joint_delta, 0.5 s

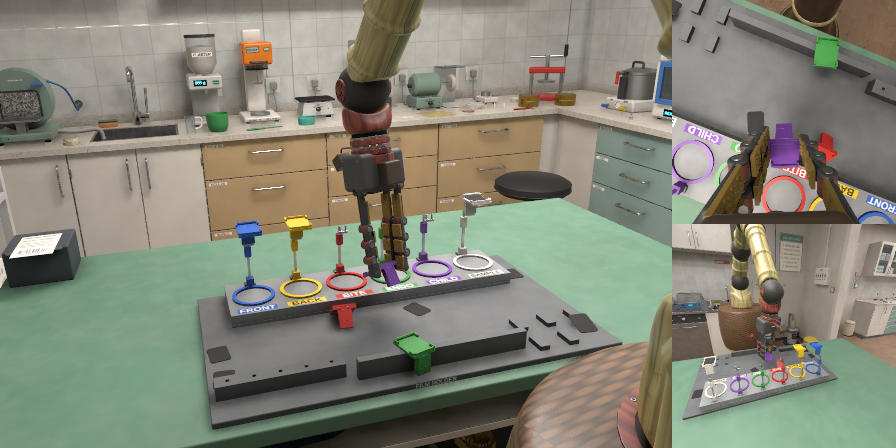R joints 5 34 22 82 -2 52 164, 624 -63 107, -19 -2 -98, -22 98 2, 36. Torso joints 357. Base. Camera -114 394 483, 84 -42 -34, -46 -89 -3

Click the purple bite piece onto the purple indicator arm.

R525441491524490470147491 B500500500
